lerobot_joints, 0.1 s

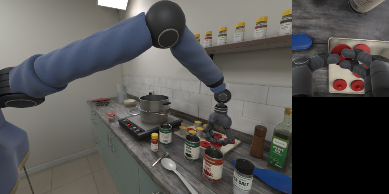R joints 57 131 -102 75 -58 30 31, -133 -1083 58, 1 0 -100, 99 17 1, 1, tips 0 -13 157, 15 12 159, -15 8 158. Torso joints 702. Base. Camera -575 -478 468, 90 -38 -22, -40 -92 -3
{"j1.pos": 57.1, "j2.pos": 131.3, "j3.pos": -101.6, "j4.pos": 75.4, "j5.pos": -57.9, "j6.pos": 29.5, "j7.pos": 30.6, "grip.pos": 0, "thumb_x.pos": 0.0, "thumb_y.pos": -13.1, "thumb_z.pos": 156.7, "index_x.pos": 15.2, "index_y.pos": 12.1, "index_z.pos": 158.5, "middle_x.pos": -15.2, "middle_y.pos": 7.9, "middle_z.pos": 158.1, "t1.pos": 701.8, "forward.pos": 0.0, "left.pos": 0.0, "turn_left.pos": 0.0}

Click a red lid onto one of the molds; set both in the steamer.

{"j1.pos": 55.1, "j2.pos": 132.5, "j3.pos": -99.3, "j4.pos": 76.1, "j5.pos": -58.9, "j6.pos": 30.4, "j7.pos": 30.4, "grip.pos": 0, "thumb_x.pos": 0.0, "thumb_y.pos": -10.3, "thumb_z.pos": 156.1, "index_x.pos": 15.2, "index_y.pos": 8.9, "index_z.pos": 158.8, "middle_x.pos": -15.2, "middle_y.pos": 7.6, "middle_z.pos": 158.4, "t1.pos": 702.0, "forward.pos": -0.1, "left.pos": -0.2, "turn_left.pos": 0.0}
